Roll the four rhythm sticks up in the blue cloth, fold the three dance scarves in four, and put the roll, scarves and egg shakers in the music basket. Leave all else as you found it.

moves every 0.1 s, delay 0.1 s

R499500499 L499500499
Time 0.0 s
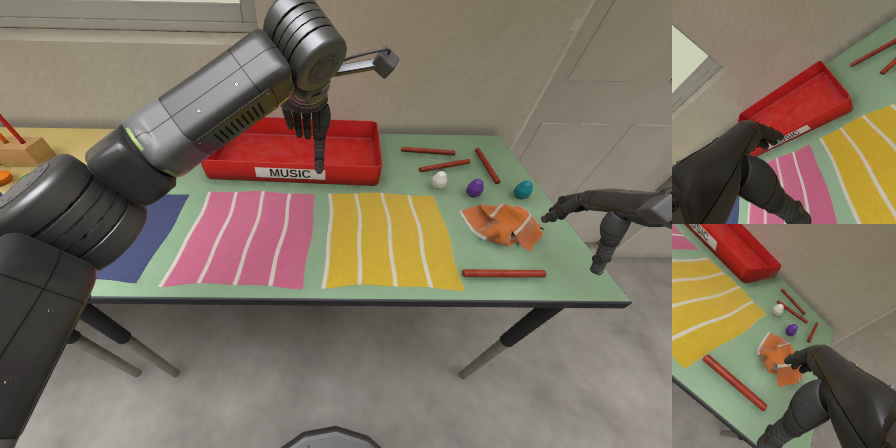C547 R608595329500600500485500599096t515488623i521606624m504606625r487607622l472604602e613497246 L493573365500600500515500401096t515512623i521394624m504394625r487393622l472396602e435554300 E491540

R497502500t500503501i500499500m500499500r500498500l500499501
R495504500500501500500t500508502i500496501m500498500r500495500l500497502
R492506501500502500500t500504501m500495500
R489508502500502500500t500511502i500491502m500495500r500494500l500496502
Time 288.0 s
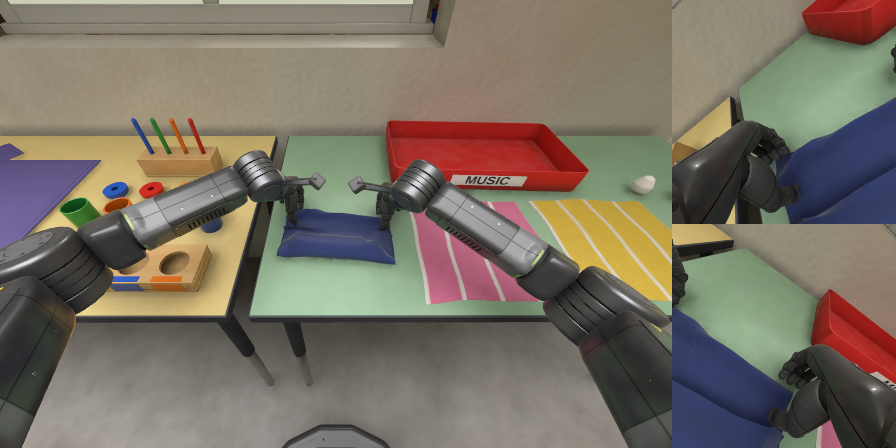C547 R529627369491600501506499600041t514519624i521575625m504575625r487576622l472578609e592592292 L476627375507600500492501400041t515481625i521425625m504425626r488424621l472423610e411578298 E500540

Rt501502500m500499500r500498500l500498500 Lt500498500i500502500m500502500r500502500l500501500
Rt501506500i500498500m500498500
Rt501501500i500500501m500499500
Rt500505500i500498500m500498500
Rt500500501m500498500r500498500l500498500 Lt500497500i500501500m500501500r500502500l500502500
Rt500502500m500499500 Lt501494499i500503500m500502500
Rt500504499i500497500m500498500r500497500l500497500 Lt500499500i500501500m500501500r500503500l501503500
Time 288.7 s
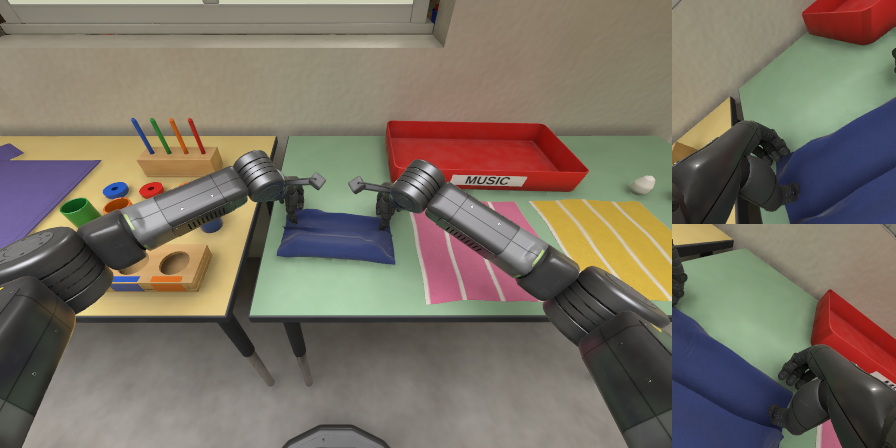C547 R529626369491600501506499600035t515523625i521573625m504572625r487573622l472575609e592592292 L476626375507600500492501400036t515478625i521427625m504427626r488427621l472425610e411578298 E500540

Rt500501500i500497500m500497500 Lt500496499i500502499m500502499l501503500
Rt500504500i500499500m500499500 Lt500501500i500501500m500502500l500501500
Rt500499500i500499500m500499500 Lt500497500i500502500m500502500r500501500l500501500
Rt500501500m500499500r500498500l501498500 Lt500500501i500500501r500502500l500501500
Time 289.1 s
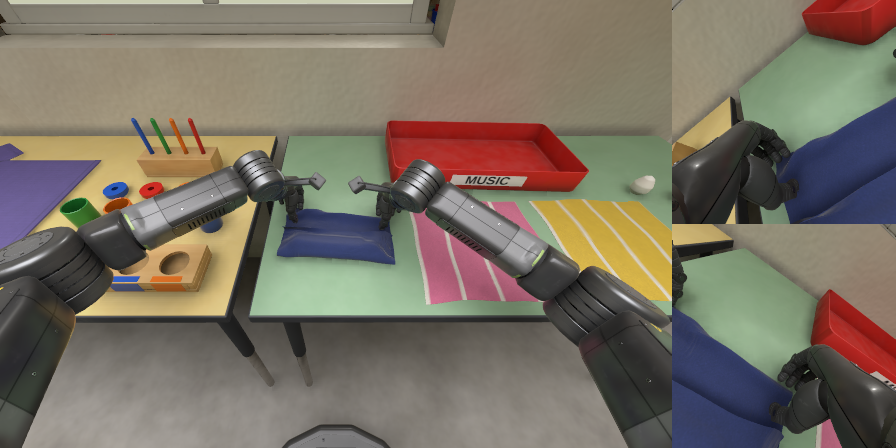C547 R529626369491600501506499600030t515526624i521571625m504570625r487571622l472573609e592592292 L476626375507600500492501400031t515475624i521430625m504429625r488429621l472427610e411578298 E500540

Rt500504499i500497500m500498500 Lt500499500r500502500l500502500
Rt500499500i500500501m501500500 Lt500495499i500503500m500502500
Rt500503500i500498500m500499500l500499500 Lt500499500i500502500
Rt500500501i500498500m500498500r500498500l500498500 Lm500501500r500502500l500503500
Rt500501500m500499500 Lt500496499i500503499m500501499
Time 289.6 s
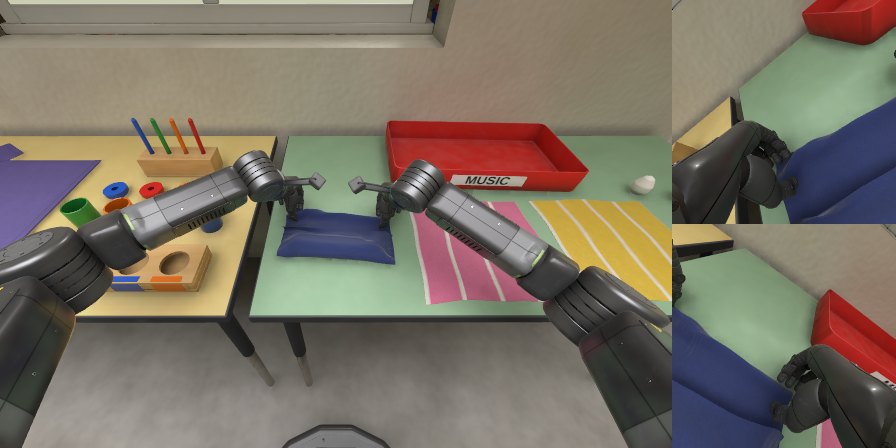C547 R529626369491600501506499600027t515527624i521569626m504569625r487569622l473571609e592592292 L476626375507600500492501400025t515472624i521432625m504432625r488431621l472429610e411578298 E500540

Rt500504499i500496499m500498499l500498500 Lt500499500i500502500m500502500
Rt500501500i500499500m500499500 Lt500497500i500502500m500501500
Rt500505499i500498500r500498500l500498500 Lt500501501m500501501r500502500l500502499
Rt500498501i500501501l500498500 Lt500499500i500501500
Rt500503500i500498500m500499500 Lt500495499i500503500m500502500l500501500
Rt499498501m500498500 Lt500498500i500501500
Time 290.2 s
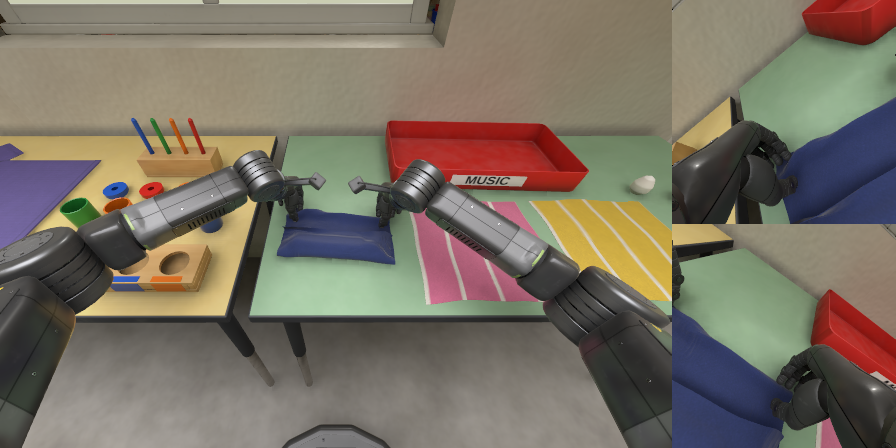C547 R529626369491600501506499600020t516531624i521566625m504567625r487566622l473568609e592592292 L476626375507600500492501400022t515471624i521434625m504433626r488434621l472433609e411578298 E500540

Rt500501500m500499500r500498500l500498500 Lt500495499i500503499m500502499r500502500l500502500
Rt500504499i500496500m500498500 Lt500501501i500501500r500504500l500504500
Rt500501500i500501500m500499500 Lt500497499i500503499m500502499r500506500l500506500
Rt500504499i500498500r500496500l500497500
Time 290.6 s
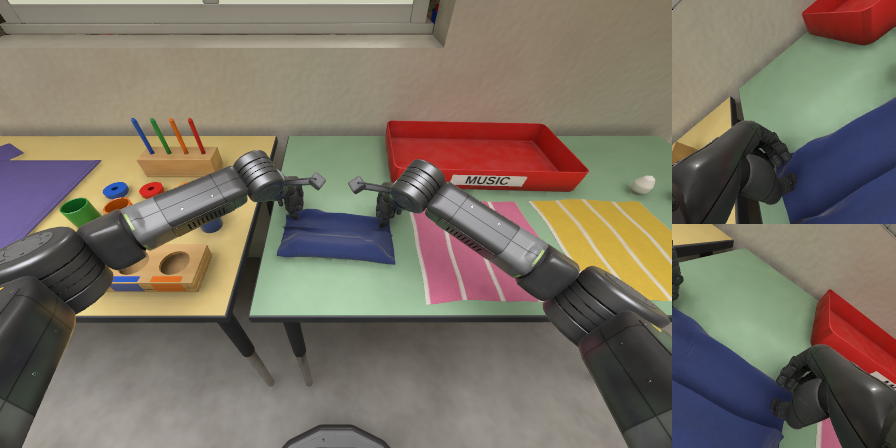C547 R529626369491600501506499600018t515531624i521564625m504565625r487564622l472566609e592592292 L476626375507600500492501400016t515467624i521437625m504435625r488437621l472435609e411578298 E500540

Rt500500501i500498500m500498500r500498500l500498500 Lt500496499i500503500r500503500
Rt500501500i500499500m500499500r500496500l500496500
Rt500504499i500497499m500498499r500497500l500497500 Li500501500
Rt499500500i500499500m500499500r500499500l500499500 Li500501500m500501501r500501500l500501500
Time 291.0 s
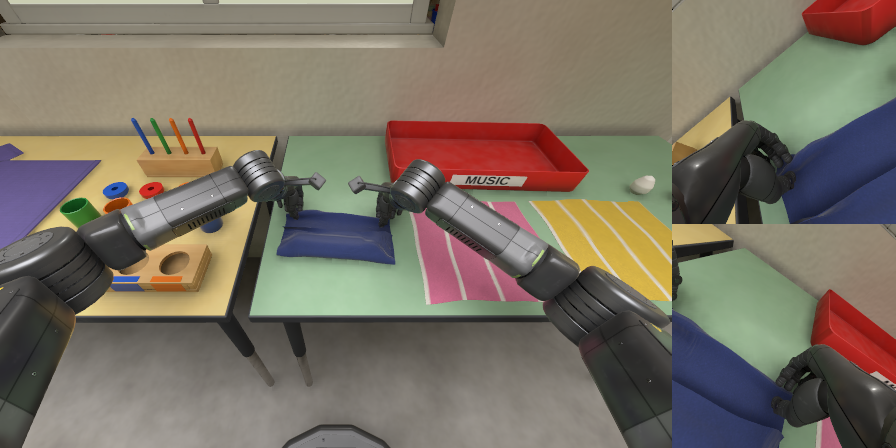C547 R529626369491600501506499600014t515533624i521562625m504564625r487560622l472562609e592592292 L476626375507600500492501400011t515464623i521440625m504437624r488441621l472439609e411578298 E500540

Rt500503499i500498500r500498500l500498500 Lt500499500
Rt500503499i500498500 Lm500502500r500501500
Rt500499500i500501500r500501500l500501500 Lt500498499i500502499r500502500l500502500
Rt500497501i500501500m500498500r500503500l500503500 Lm500502499
Lt500498500m500501500
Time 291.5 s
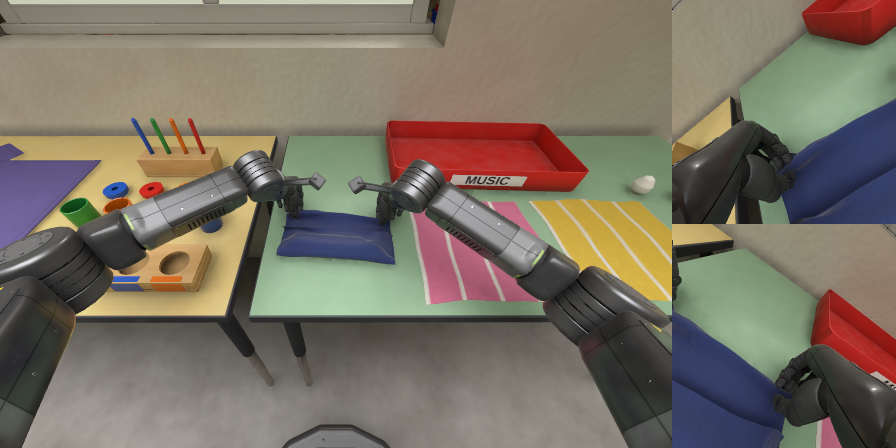C547 R529626369491600501506499600009t515537623i521559625m504563625r487558622l472560609e592592292 L476626375507600500492501400009t515464623i521440625m504438625r488443621l472441609e411578298 E500540

hold
Rm499500500r500498500l500498500 Lt501496499i500503500m500501500
Rt500505499i500498500m500499500r500495500l500495500 Lt501491497i500505499m500502499
Rt500501500i500499500r500499500l500499500 Lm500503499r500501500
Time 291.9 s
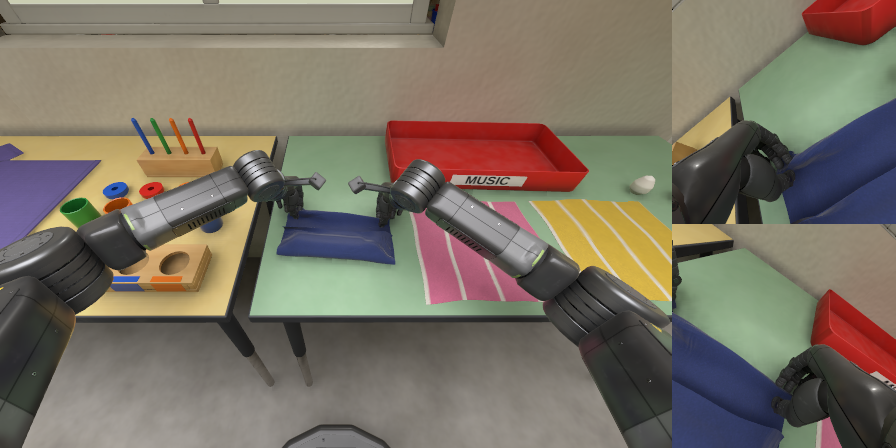C547 R529626369491600501506499600012t515533624i521561625m504561625r487560622l472562609e592592292 L476626375507600500492501400006t515462623i521442625m504440625r488444621l472442609e411578298 E500540

Rr500497500l500497500 Li499504499l500501500
Rt500504499i500498500m500498500r500498500l501498500
Rt500501500m500497500r500499500l501500500 Lt500496499r500501500
Rt500504499m500499499r500498500l500498500 Lm500501500
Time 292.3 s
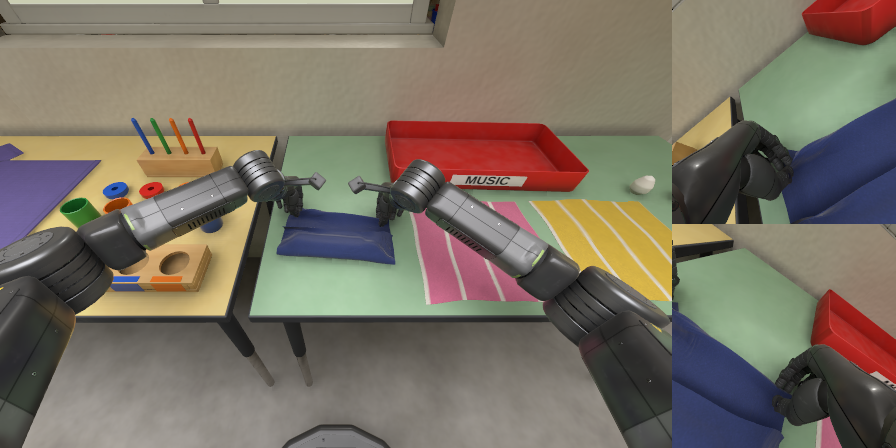C547 R529626369491600501506499600007t515537624i521559625m504559625r487556622l472558609e592592292 L476626375507600500492501400000t515457622i520444624m504442624r488445621l472443609e411578298 E500540

Rt500498501m500499500r500502500l500501500 Lt501495499i500504499l501501500
Rt500501500i500499500r500497500l500497500 Lr500501500
Rt500498501m500500501r500501500l501500500 Lm500501500
Rt500501500r500498500l500498500 Lt501495498i500505498r500502500l500501500
Rt501506498i500497499m500499499r500497500l500497500 Lm500501500l500501500
Rt500503500i500497500m500496500r500495500l500496500 Lt501494498
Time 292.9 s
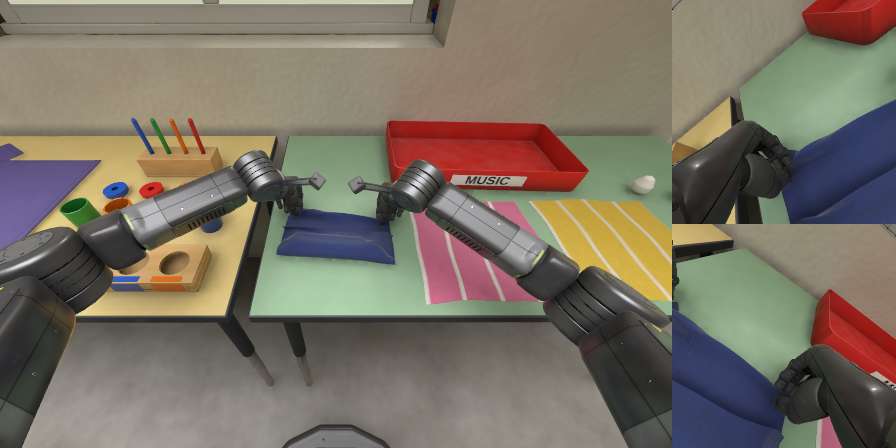C547 R529626369491600501506499600005t515537624i521557625m504558625r487556622l473557609e592592292 L476626375507600500492501400000t515457622i521444625m504444624r488447621l473444609e411578298 E500540

Rt500503500i500496500m500495500r500494500l500495500 Ll500501500
Rr500494500l500494500
Rt500503500i500495500m500495500 Lm500501500
Rt500504501i500495500m500494500
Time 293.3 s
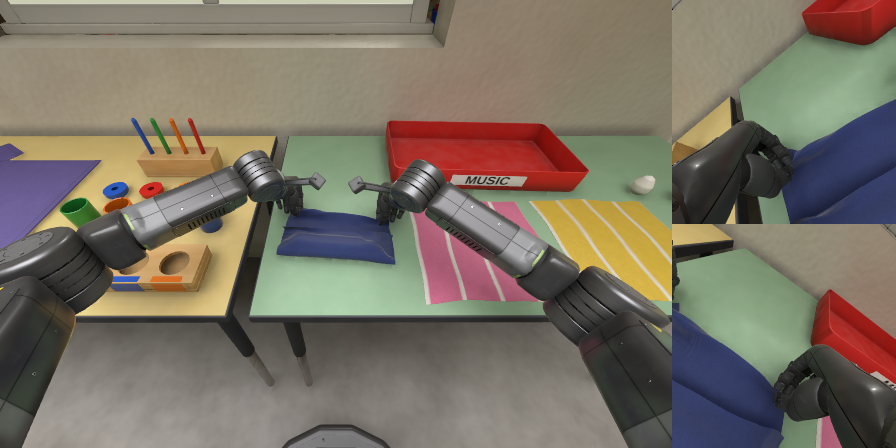C547 R529626369491600501506499600000t515539624i521554626m504554626r487549622l472551610e592592292 L476626375507600500492501400000t515456622i521444624m504444624r488447621l473445609e411578298 E500540

Rt500505500i500494499 Li500506499
hold
Rt500509497i499493498m500496498
Rt500514495i499491497m500495497 Lt501494498m500501500r500501500l500501500
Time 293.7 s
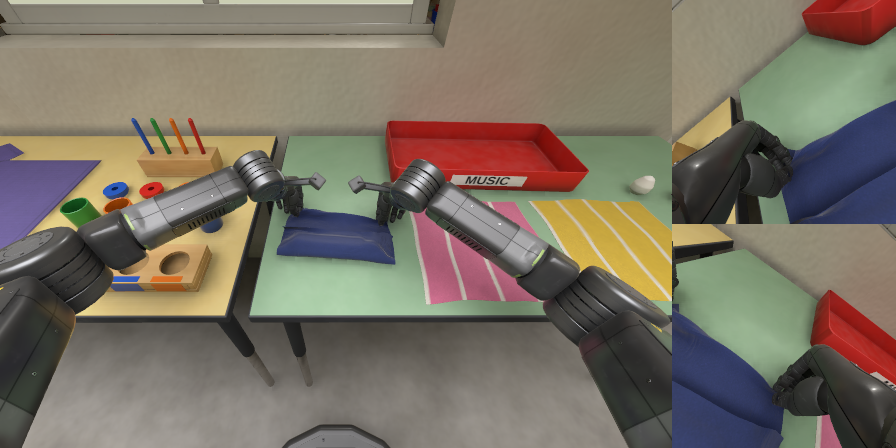C547 R529626369491600501506499600000t516539626i522553626m504551627r487547622l472549609e592592292 L476626375507600500492501400000t515456622i521444625m504445624r488447621l473445609e411578298 E500540

Rt501518493i499489496m501494496 Li499506498
hold
Lt501493498r500501500l500501500
Rm500495498
hold
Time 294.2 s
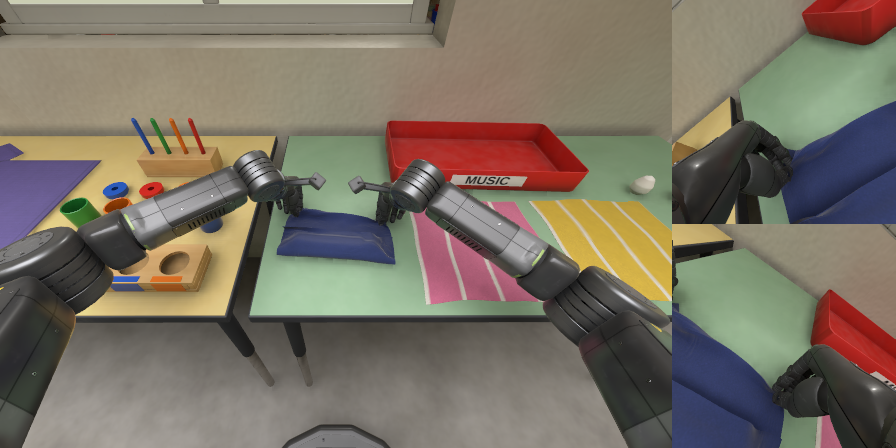C547 R529626369491600501506499600000t516540625i522552626m504550626r487547622l472549609e592592292 L476626375507600500492501400000t515456623i521444625m504446624r488449621l472447609e411578298 E500540

Li500507497m500501500
Lr500501500l500501500
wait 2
R500499499501500499500 L500498498
R500496498 L499496498501500500500
R500493498502500500500 L499493497502500500500i499507498
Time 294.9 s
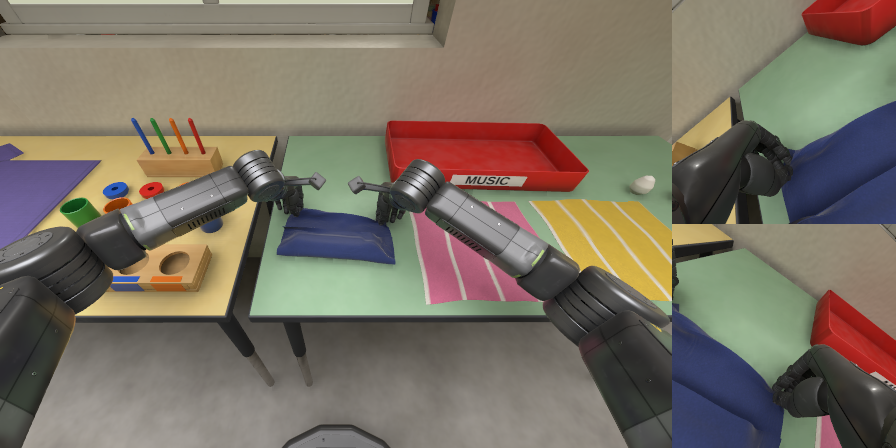C547 R529626369492600502506499600000t516541625i522552626m504550626r487547622l472549609e592592292 L476626375507600500492501400000t515456622i522444625m504446624r488450621l472448609e410578298 E500540

R500491498503501500500 L499492497502500500500
R500491497 L500491496502500499500t502493497
R500492497502500500500 L499491497502500499500i499507498
R500493497 L500493497
